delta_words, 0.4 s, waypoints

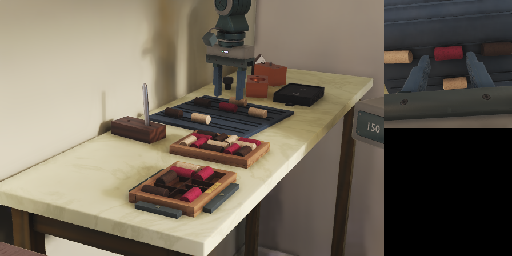R 98 372 1482, 0 100 0, -83 0 55, 51. Base. Camera 1248, 1 30 95, 100 -2 0

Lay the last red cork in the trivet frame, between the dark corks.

R down 20 away 2 cw 1
